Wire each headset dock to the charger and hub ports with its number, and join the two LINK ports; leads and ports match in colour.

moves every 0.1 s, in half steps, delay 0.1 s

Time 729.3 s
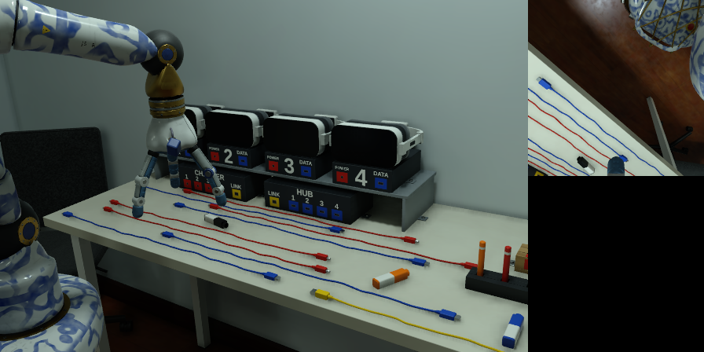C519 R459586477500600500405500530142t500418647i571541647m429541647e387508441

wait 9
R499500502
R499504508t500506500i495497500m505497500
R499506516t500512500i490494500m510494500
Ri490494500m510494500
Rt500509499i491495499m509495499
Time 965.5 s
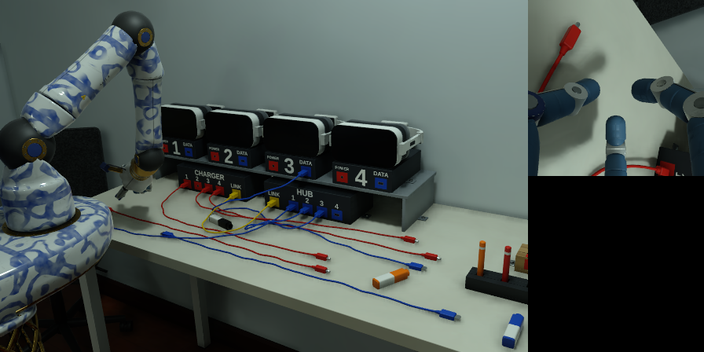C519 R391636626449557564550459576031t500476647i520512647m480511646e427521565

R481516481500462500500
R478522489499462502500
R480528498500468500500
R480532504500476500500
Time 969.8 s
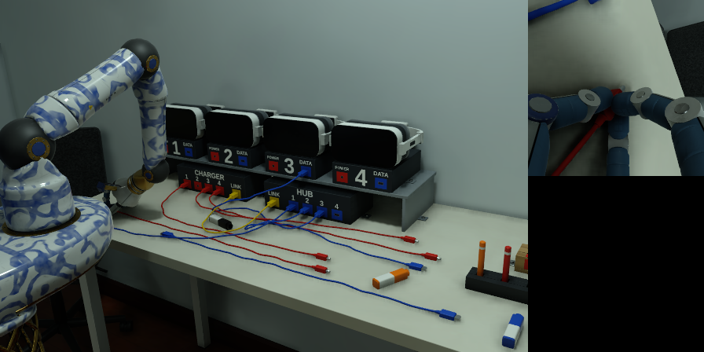C519 R375648629429557541518459589003t500488644i503502641m490508645e423534578

R506446500500518500500t500506498i499499500m508490495
R513458500502530501500
R520468502501534503500m508490494
R527474502501534503500t500507496i499499499
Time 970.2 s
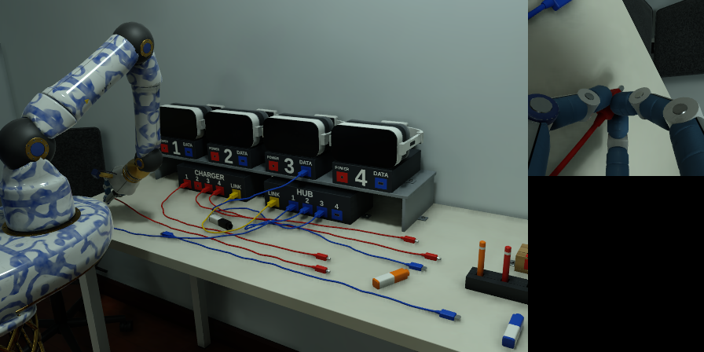C519 R377638630438556554536459584004t500487645i503502641m489508646e424525571

R530480505500534500500
R534484507500536500500m507490494
R537488510502536501500
R540492513502536501500
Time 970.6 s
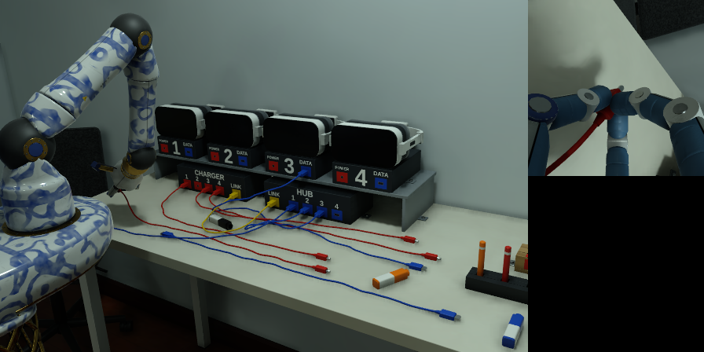C519 R385635632454556569557458571004t500487645i503502641m489508645e424521568

R542492518502536501500m507489494
R544494521502536501500t500508496i498498499
R546494521502536501500i499499499
R546496521500536500500t500509495i497498498m508488493
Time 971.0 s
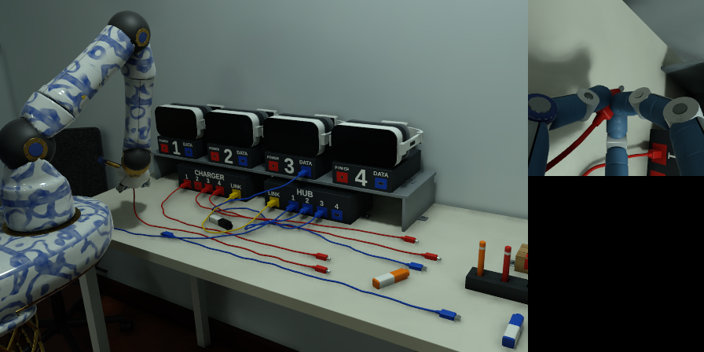C519 R396634636474555579574458553004t500487645i503501641m489507645e423520568

R546498521500536500500t500511495i496497497m510487492
R542500520502536501500t500512494i494496496m512486491
R539500515502536501500
R538502512502536501500i495497497
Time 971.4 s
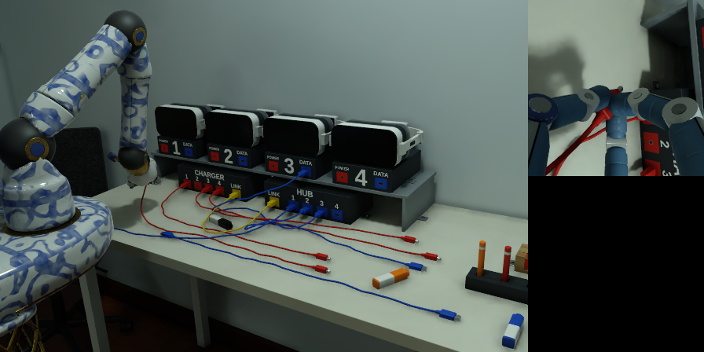C519 R406633641495554584585458531003t500487645i502500640m489507645e420520570

R535504507501536498500i496497497m512486490
R532506504501536498500
R527506500503536499500
R524508497502536501500
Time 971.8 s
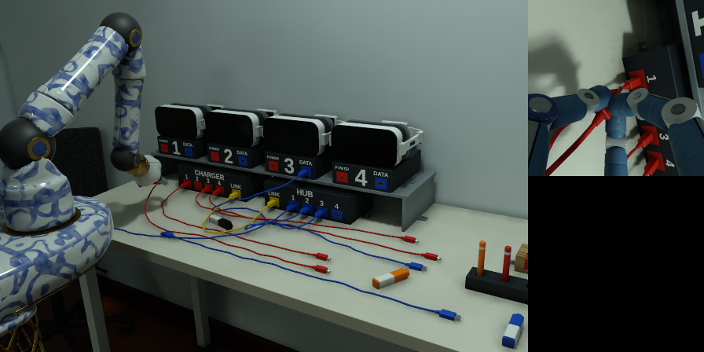C519 R414634642518553583590458507003t500487645i502500640m489506645e416521575

R523510495500536500500
R523512495501536498500
R520512496501536498500
R523516501501534498500t499513493i497497498m512486490
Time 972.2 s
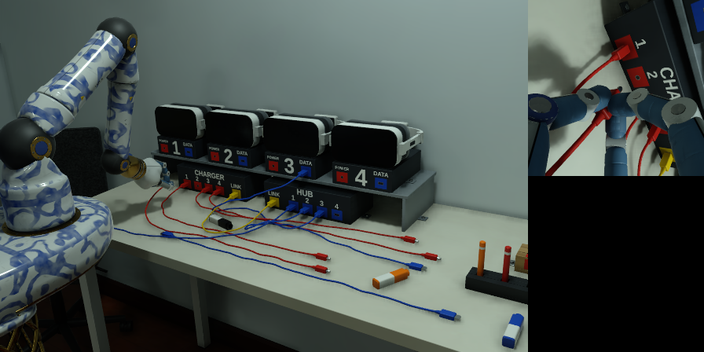C519 R419637640540553575589457483003t500487645i502500640m489506645e412525580

R532524517500524500500
R544532531500514500500
R544534540t499512494i499499499m510486491
R534532538500502500500t499513493i498498498m512485490
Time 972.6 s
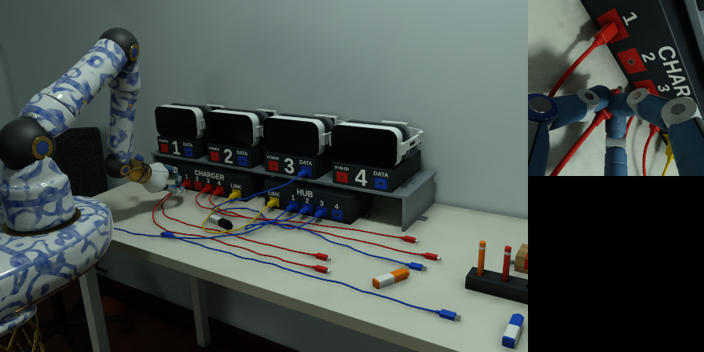C519 R428643646549552570586457472003t500487645i502500640m488506645e413532584

R520518523t499513493
R506504506t499514493
Rt499512494i501499501m510487492
Rt499509495i504501502m508489494
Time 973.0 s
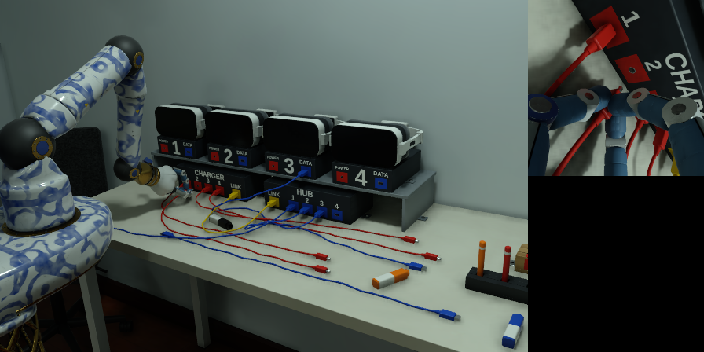C519 R431646649549552570586457471003t500487645i502500640m488506645e414534585

R500500500t499509495
R503500505t499509495
R506498508t499505498i501502501m506494496
R507498511
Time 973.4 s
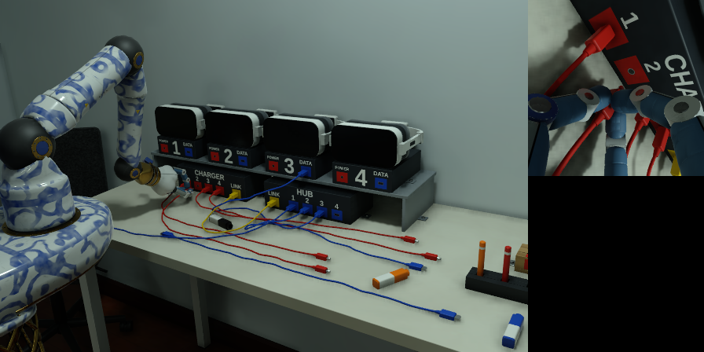C519 R431646650549552570586457472006t500487645i506501642m488507646e414535585

R507498511
R507498511
R507498511500498500500
R507498511
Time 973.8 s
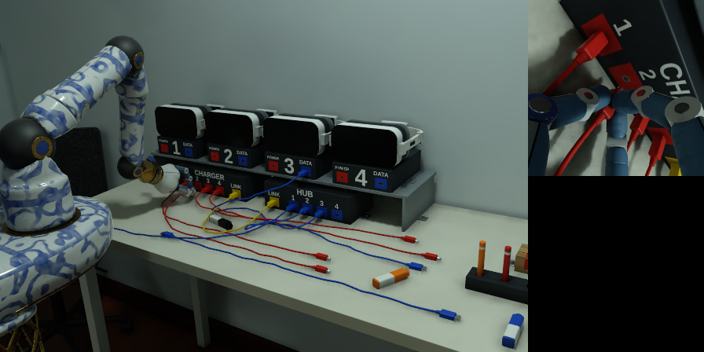C519 R433645652549552570586457472006t500487645i505503642m489507646e414535585

R508498509
R506498508
R504498506
R504500506
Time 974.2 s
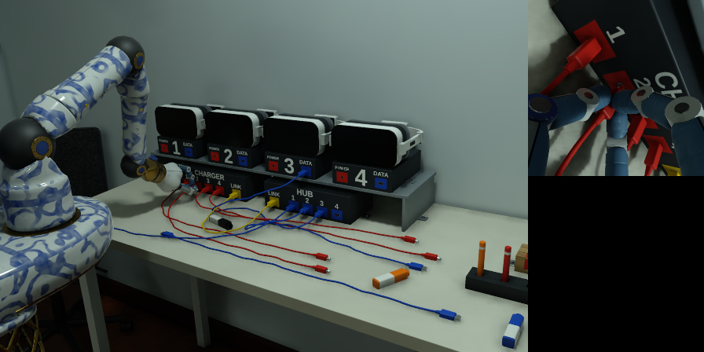C519 R434645654549552570586457472006t500487645i505503642m489507646e414535585

R504500506
R506500506
R506500506t500507496i498500499m506492495
R508502507t499509495i497498498m508491494
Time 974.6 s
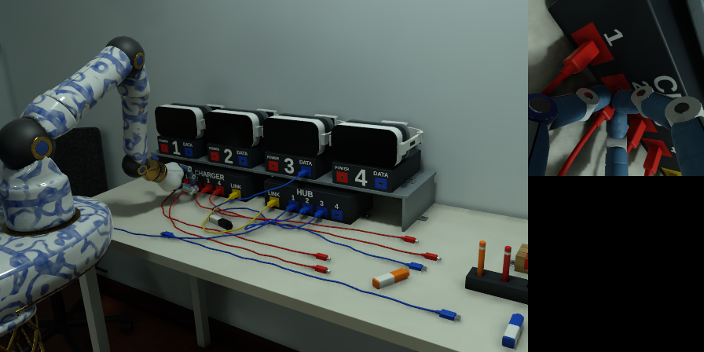C519 R435645655548552570586457472006t500487645i505503642m489507645e414535585

R508504509t499510495i495497497m509490494
R506502506t499510495i494497497m511489493
Rt499511495i494497497m512488492
Rt499512494i494496495m512487491
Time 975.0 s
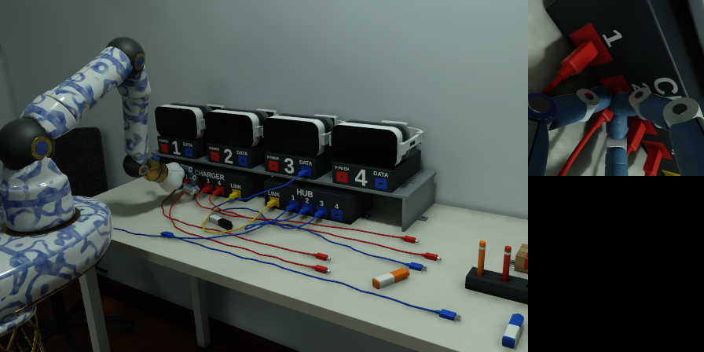C519 R435645655548552570586457472004t500488645i503502641m489507645e414535585

Rt499512494
Rt499514493i491495493m515486489
R505504504t499516491i489494492m518485487
R504506501t499517491
R505504504t499517490
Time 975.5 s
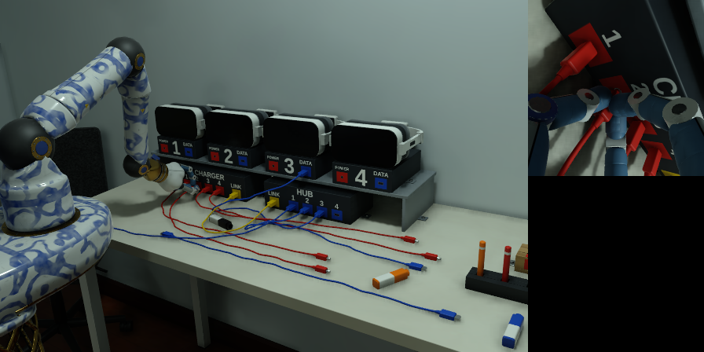C519 R435646655548552570586457472003t500488645i502501640m489507645e415536585

R506504506t499517491i489493492
R510504509
R513504513
hold
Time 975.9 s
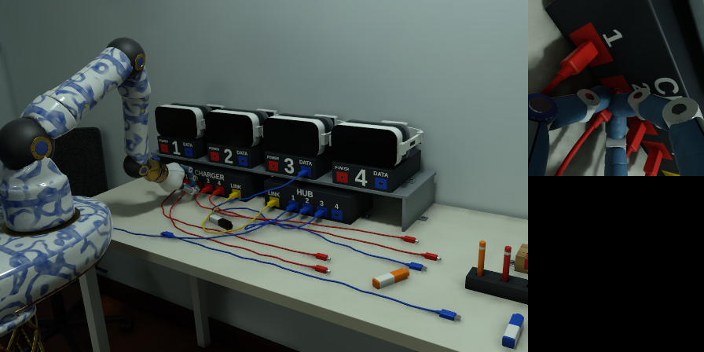C519 R435646656548552570586457472003t500488645i502501640m489506645e415536585

hold
hold
R510504509
hold
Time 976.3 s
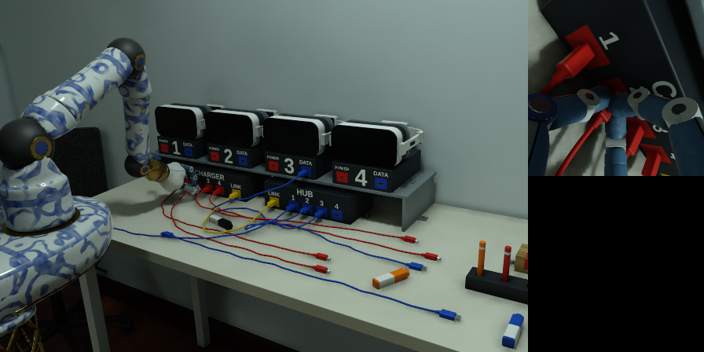C519 R436646657548552570586457472003t500488645i502501640m488506645e415536585

R511504510
Rt499517490i491494493
R505506504t500516491i489494492m522488485
R501506498t500513493i492496494m517491489
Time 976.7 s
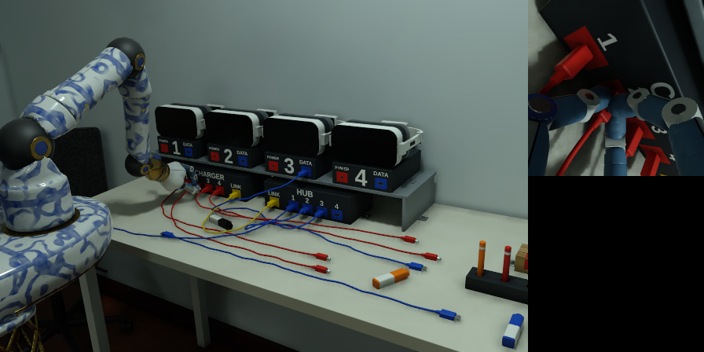C519 R436645657548552570586457472003t500488645i502501640m489506645e415536585

Rt500504498i497498498m506496497
R503504499500500500500t500499500i500500499m499499500
Rt500498500i501500500m498499500
Rt500498500i501501500m498500500
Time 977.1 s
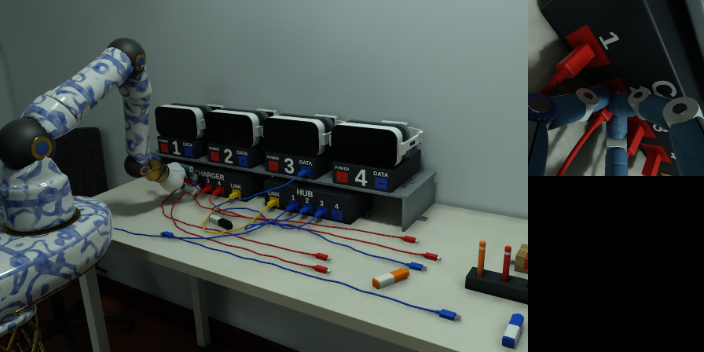C519 R436646656548552570586457472006t500485645i503501640m488507645e415536585

Ri501501500m498500500
Ri501501500
R499502496
R498500493
R494498487
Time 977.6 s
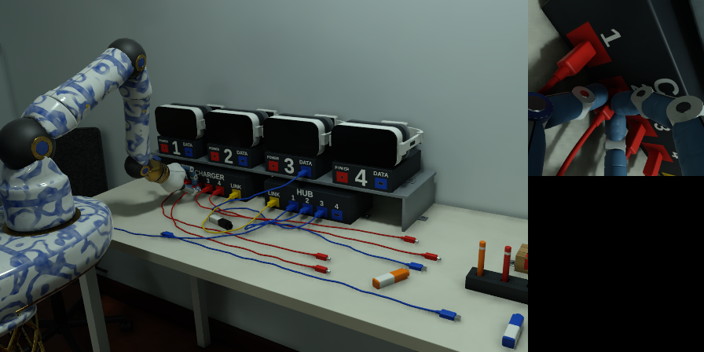C519 R436646656548552570586457472009t500484645i505502640m486507645e415536585

R487492481t500499499i501501500m498501500
R475478467t500492500i511507503m494504501
R466466455500498500500t500489501i514508505m493504501
R464462455500488500500t500493501i514508505m494504501
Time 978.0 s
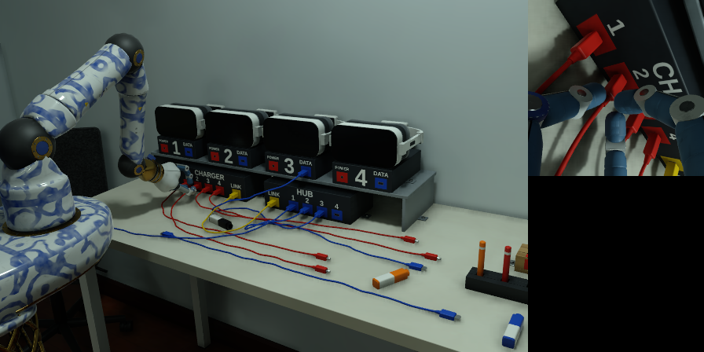C519 R431642649548552571586457473022t500477645i512507642m482510646e414531583

R467464460500476500500t500497501i509505504
R471468467500468500500i505503502
R472474476500464500500i503502501
R470478484497464501500
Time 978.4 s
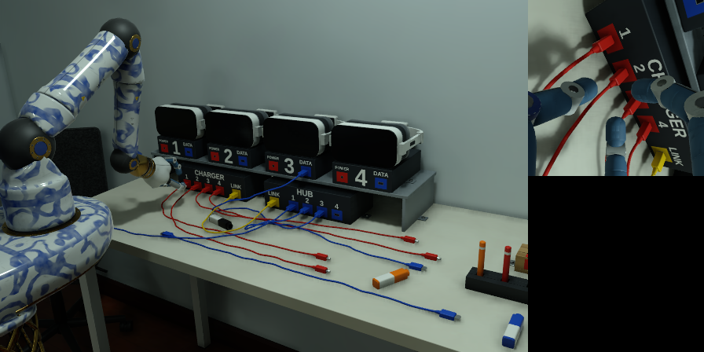C519 R423635642532552579590457492034t500474646i521512646m479512646e416523576

R466480489497464501500
R462484494500464500500
R461490498500464500500
R459492497499462502500
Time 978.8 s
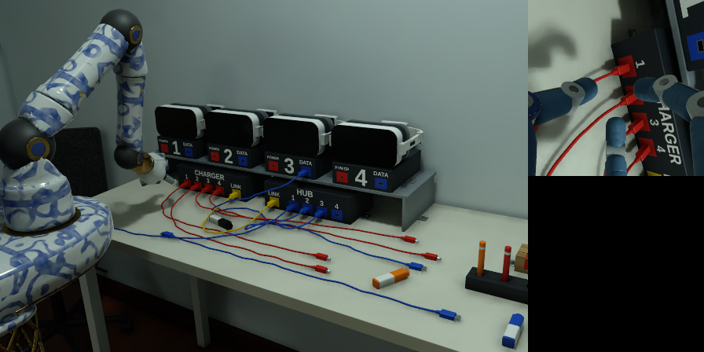C519 R415632640511553584589457516035t500474646i522512646m479512646e419519570

R458494495497462501500
R457496490498464499500
R453496489500464500500
R450498486500464500500
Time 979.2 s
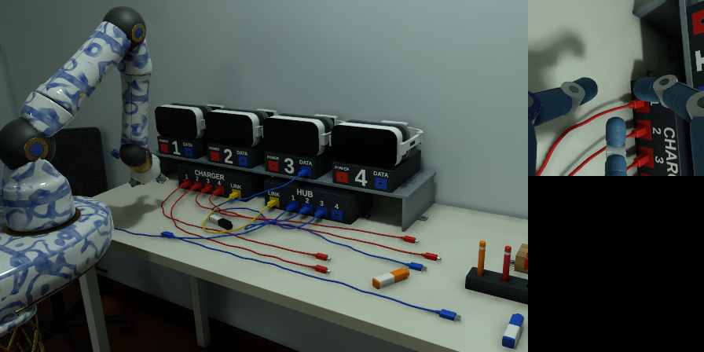C519 R404631638488554583582458539035t500474646i522512646m478512646e422518566

R449500483498464499500
R447500481498464499500
R446500478499464502500e506500494
R445502476499464502500
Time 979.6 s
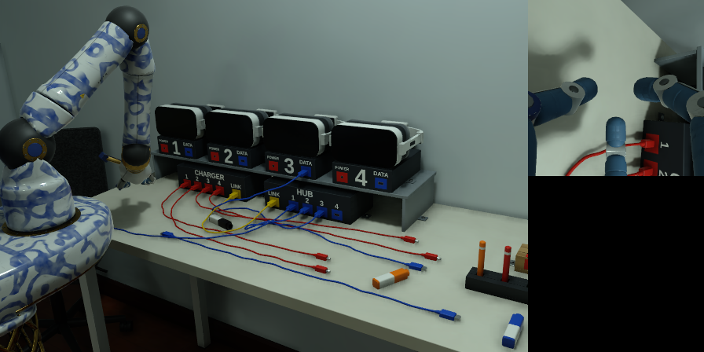C519 R392631634467555577568458560035t500474646i522512646m478512646e423518564

R442506473498464499500
R441508468498464499500
R442510466498464499500
R439514461498464499500
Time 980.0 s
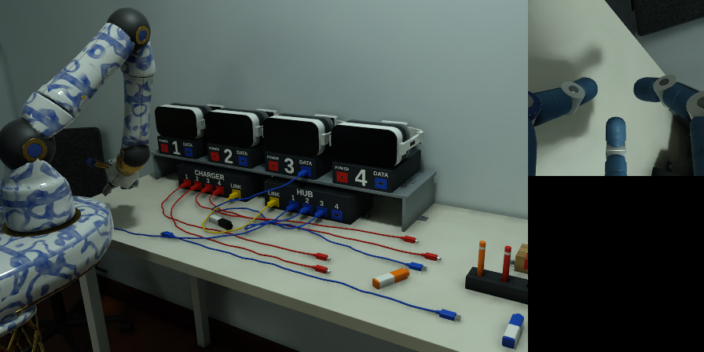C519 R379633627448556564549458576035t500474646i522512646m478512646e424519565

R436518456500464500500
R436526456500464500500
R441532462498464499500
R451540478498470499500
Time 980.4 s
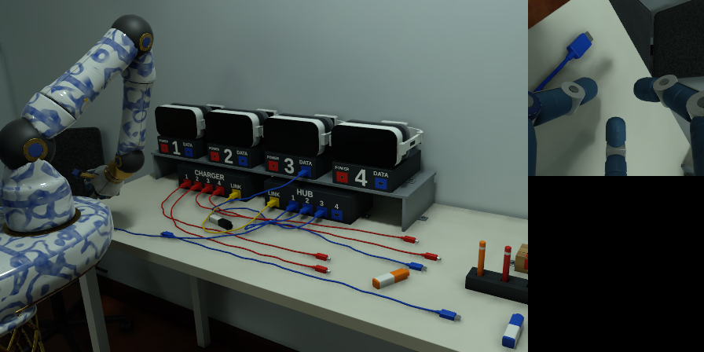C519 R365638617433557548527459587035t500474646i522512646m478512646e424524570

R463540492498480499500
R478524497498488499500
R494508500
R500500500
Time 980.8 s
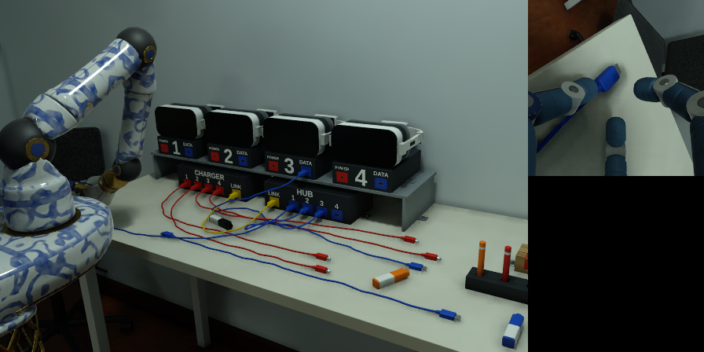C519 R359644616429557540518459590035t500474646i522512646m478512646e424530575

hold
R497500501502500501500
R479502508504496499500
R462506515505494497500
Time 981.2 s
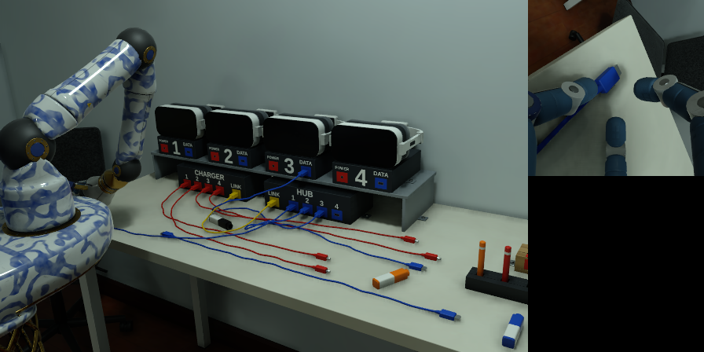C519 R357644616428557540517458589035t500474646i522512646m478512646e423530576

R463512515505496497500
R475518511
R490512505501498498500
R497504501
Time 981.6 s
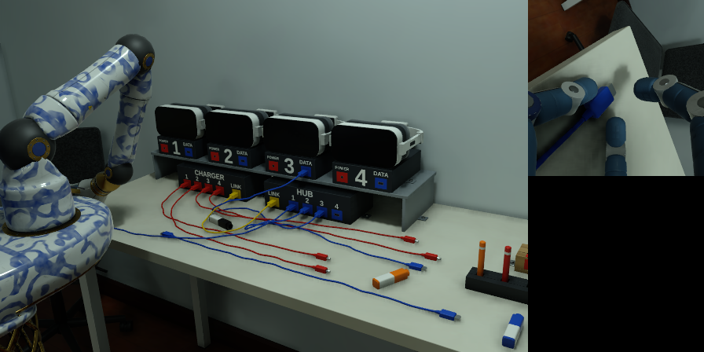C519 R352647619428557540514456589035t500474646i522512646m478512646e421534580

hold
hold
R500502500
R500504500
R500506500
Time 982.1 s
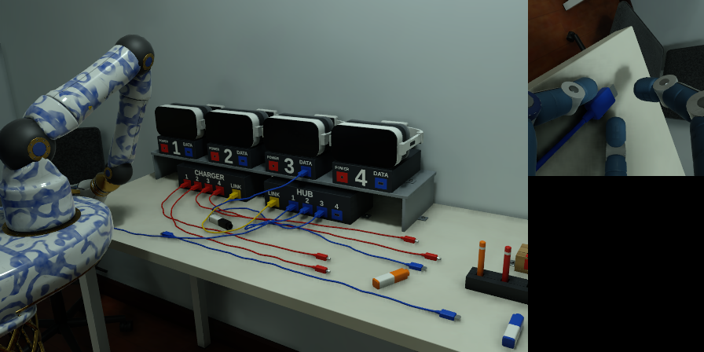C519 R352648619428557540513456589035t500474646i522512646m478512646e421534580

R500508500
R500508500
R500498500
Rt500498501
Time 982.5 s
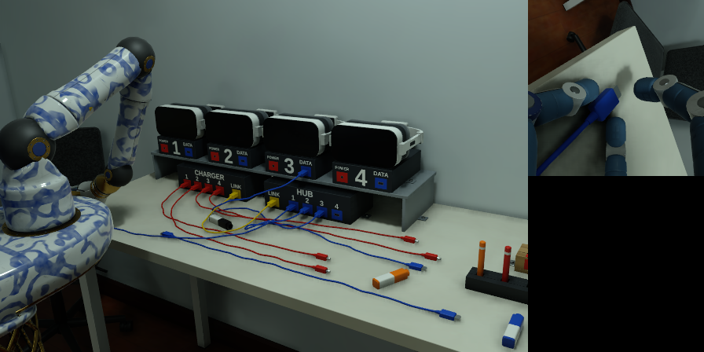C519 R351649619428557539513456589033t500476646i522512646m478512646e421535580

hold
hold
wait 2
R500504500t500502500i498499500m502499500
R500508500t500508500i493496500m507496500
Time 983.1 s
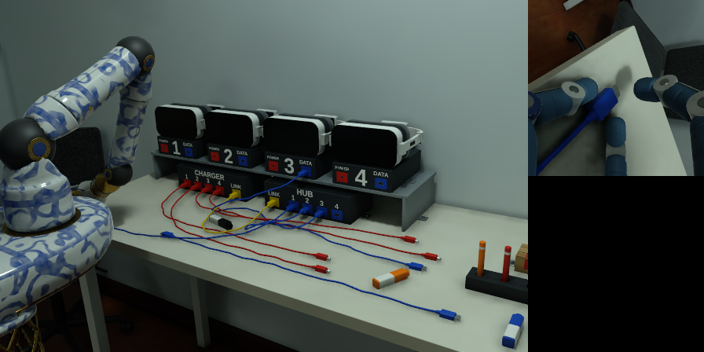C519 R351648619428557540513456589034t500476646i522512646m479512646e421535580

R502510501t500511500i490494500m510495500
R502510501t500510501i490494500m510495500
Rt500500499i497498498m503498498
R501504503t500501498i495497496m507493495
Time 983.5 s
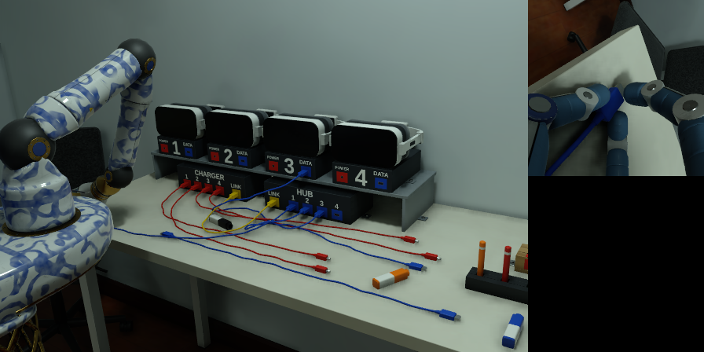C519 R352650619428557539513456589015t500486646i512507646m485511648e422537581

Rt500504496i492495494m512489491
Ri492496495
R502498501t500507497i493496496
R502492501i497498498m509489494
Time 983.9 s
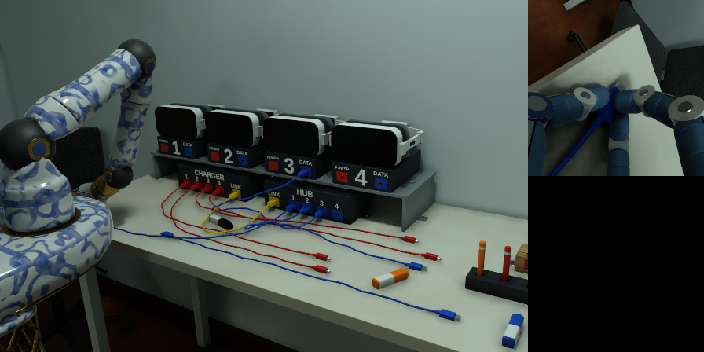C519 R352650619428557539513456589008t500485645i505503640m488510645e422537581

R500484500t500506498i500500501m506490496
R501480498t500503499i505503503m501492498
R501486498t500503499i507504504m499493499
R500494500
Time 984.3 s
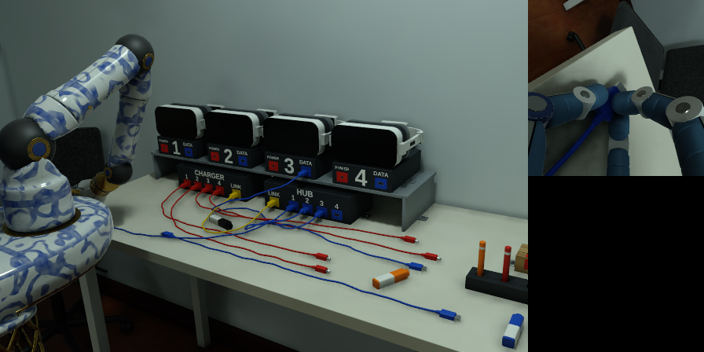C519 R352646619428558540513456589011t500484646i507504642m487509646e421533579

Ri503502502
Rm503494498
R499494502i499499499m505494497
R506472506502504501500t500505498i498499499m506493497
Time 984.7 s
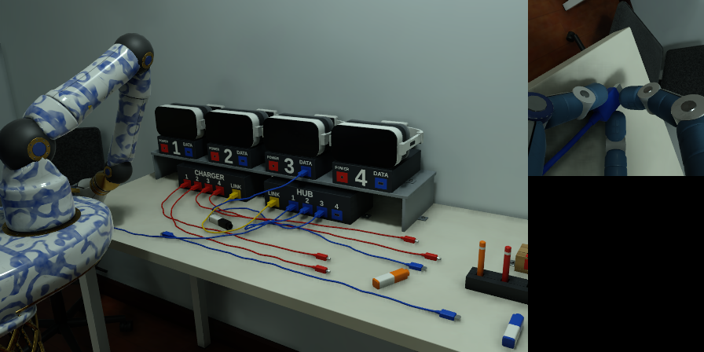C519 R352646619428557540513456589015t500484646i510506644m485508646e421533579

R513448513502510501500t500506498i497498499
R524444523499520502500
R538456533499530502500m506493496
R548468541501536503500
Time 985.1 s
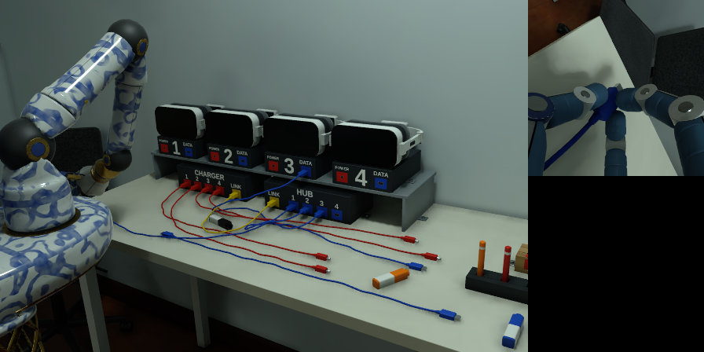C519 R357635624434557550527456586012t500484646i507504643m485508646e420523573

R553476543501536503500
R556482541501536503500t500507497i499500499m507492496
R555488539501536503500t500506497i500500499m506493496
R553490538501538503500t500508496i498499498m508492495
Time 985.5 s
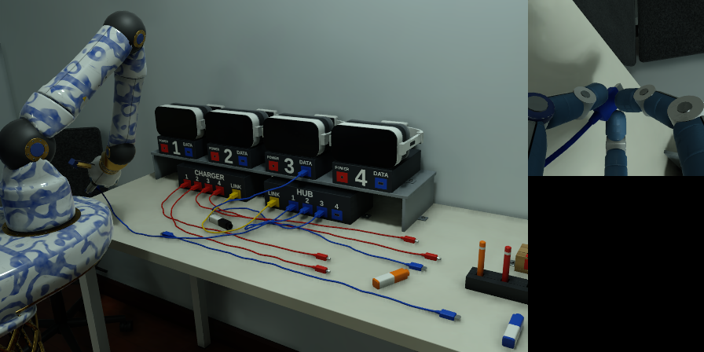C519 R369631634449555566549456575011t500484646i507504642m485508646e420520570

R551490536501538503500t500509496i497498498m510490494
R550490533500538500500t500510495i495497497m511489493
R548490533502536501500t500511495i494497497m513487492
R545490529502536501500t500513494i494497497m514486491
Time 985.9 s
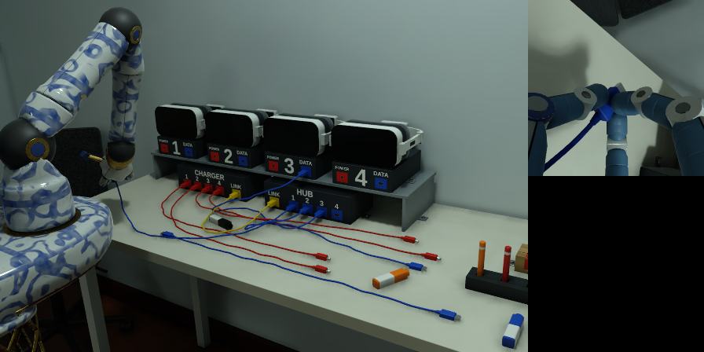C519 R381629642468554578569456558007t500485645i503501640m487509646e417518570

R544490527502538501500t500513493i496498497m514485490
R539490523502538501500
R538490519502536501500i499499499
R537490516502536501500e464490514
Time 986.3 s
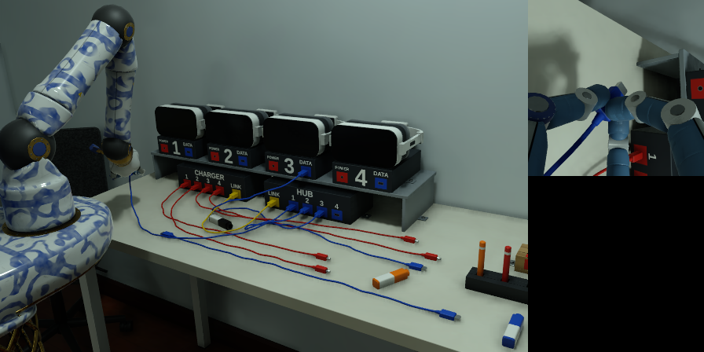C519 R391627647490553584582457537005t500486645i499500637m488510646e413516572

R532490512502538501500
R529490509502538501500m512483490
R528490505502538501500
R526490504502536501500
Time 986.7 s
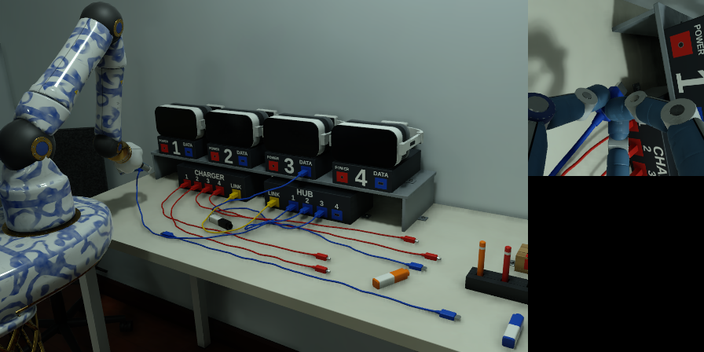C519 R399625649514552584590457512005t500486645i499500637m488510646e405514575

R525490502500534500500
R538488506500526500500i500500501m512482490
R555484512501516498500
R567480515t501509496i505504504m506485494
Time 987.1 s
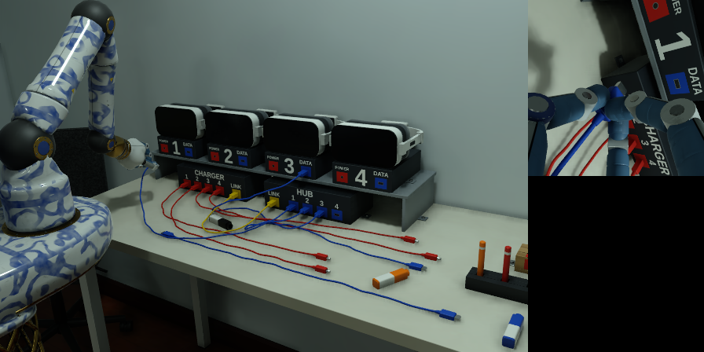C519 R408622651530551581590457494005t500485645i499500638m487509646e402513575

R569478514500502500500t501508496
R567484522t501507497i506503503m504488495
R560496528t501505497i505502502m504491496
R548506534
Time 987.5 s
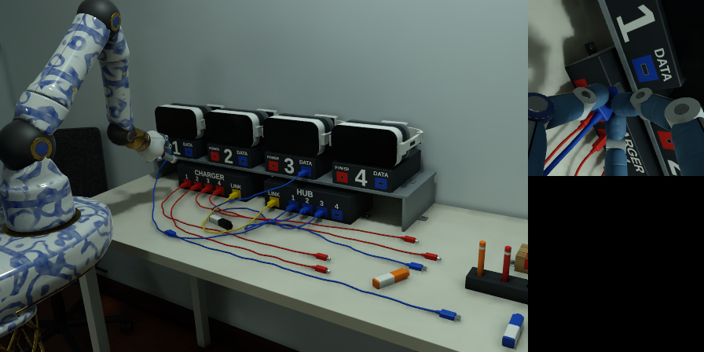C519 R422619656530551580590457494010t500485645i505503641m485508647e408512571

R533510534t501506498m506492496
R516506522m507491495
R506502508t501506498m506492496
Rt501506497
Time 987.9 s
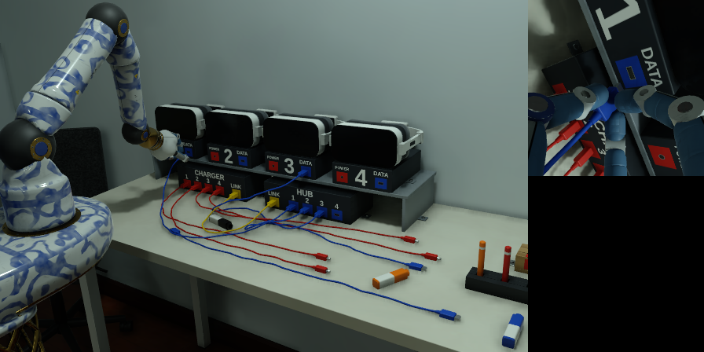C519 R427620661530551580590457494012t500484646i507504642m485508646e410515573

Rt501506497
Rt501506497
R501498504497498501500
R501496511
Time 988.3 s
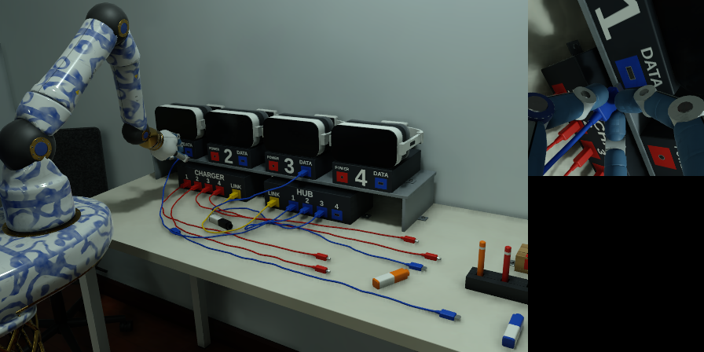C519 R427620661530552580590457495012t500484646i507504642m485508646e410515573

R501496515496496501500
R501498515493494502500
R504496514495494503500
R504496514495496503500
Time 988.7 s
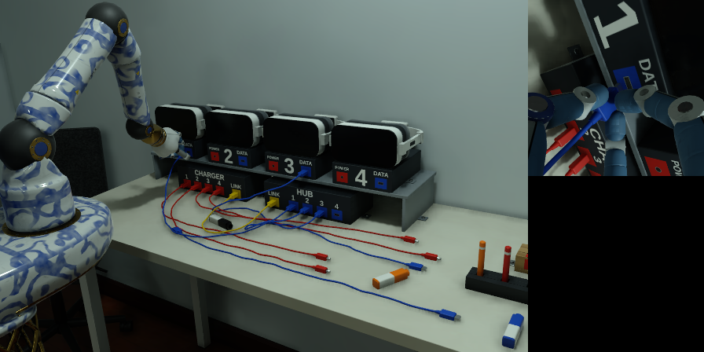C519 R427620664526555579591458499012t500484646i507504642m485508646e411515572

R505498510
R507500504
R510498503
R510498503
